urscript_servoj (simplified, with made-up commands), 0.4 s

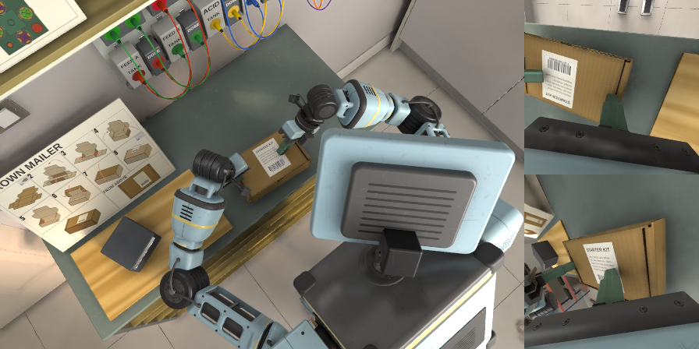R joints 99 33 -55 101 90 -79 -114, 533 -54 87, 4 62 -79, -7 -78 -62, 0. L joints 107 27 -60 92 -95 100 -123, 547 95 84, -1 -27 -96, 8 96 -27, 0. Torso joints 323. Base. Camera 219 204 1165, 26 -15 -95, -61 -79 -4
right: servoj([1.7268, 0.5709, -0.9642, 1.7668, 1.5687, -1.3824, -1.9940])
right: rq_move(255)
left: servoj([1.8762, 0.4726, -1.0456, 1.6120, -1.6552, 1.7456, -2.1538])
left: rq_move(255)
set_torso([0.323])
set_base([0.000, 0.000, 0.0000])

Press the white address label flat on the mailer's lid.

right: servoj([1.7558, 0.5186, -0.9643, 1.6353, 1.5757, -1.3991, -2.0686])
left: servoj([1.8535, 0.4767, -1.0577, 1.6098, -1.6703, 1.7274, -2.1648])
set_base([0.000, 0.000, -0.0002])
